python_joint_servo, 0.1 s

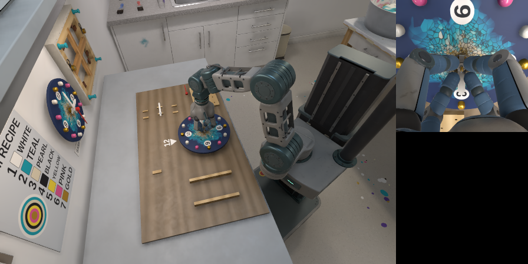R joints -9 84 12 108 0 60 -7, 313 -318 79, 0 0 -100, 37 -93 0, 17, tips 0 -19 157, 16 0 156, 0 17 157, -18 0 157. Torso joints 542. Base. Camera 678 224 839, -33 -54 -77, -81 58 -6
arm.servo_j([-0.152, 1.465, 0.207, 1.891, 0.007, 1.043, -0.126])
arm.gripper.move(0.017)
arm.move_thumb(0.000, -0.019, 0.157)
arm.move_index(0.016, 0.000, 0.156)
arm.move_middle(0.000, 0.017, 0.157)
arm.move_ring(-0.018, 0.000, 0.157)
torso.move(0.542)
base.move(0.000, 0.000, 0.000)

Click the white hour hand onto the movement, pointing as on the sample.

arm.servo_j([-0.127, 1.436, 0.200, 1.839, 0.006, 1.104, -0.123])
arm.gripper.move(0.027)
arm.move_thumb(0.000, -0.023, 0.158)
arm.move_index(0.023, 0.000, 0.158)
arm.move_middle(0.000, 0.023, 0.158)
arm.move_ring(-0.023, 0.000, 0.157)
